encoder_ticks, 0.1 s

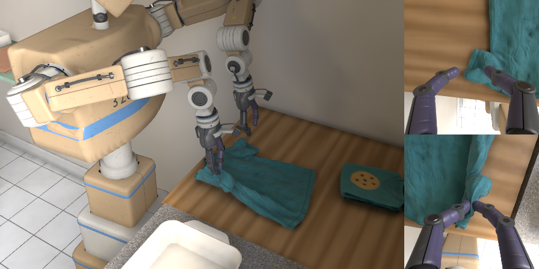R joints 113 -6 -109 98 -69 7 -79, 375 -30 992, 21 1 -98, 5 -100 0, 0, tips 0 -8 146, 0 8 148. L joints 115 20 -116 115 -71 2 -89, 393 204 991, 21 10 -97, -2 -99 -10, 37, tips 0 27 146, 0 -27 147. Torso joints 543. Base. Camera 693 -826 1720, -34 74 -58, 91 42 0
3333,1982,812,3162,1266,2130,1146,0,0,-8,146,0,8,148,3361,2276,732,3361,1236,2069,1033,37,0,27,146,0,-27,147,543,0,0,2048

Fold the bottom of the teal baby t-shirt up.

3318,1939,808,3116,1270,2130,1146,0,0,26,123,0,-39,108,3362,2276,732,3361,1236,2069,1033,37,0,27,146,0,-27,147,543,0,0,2048
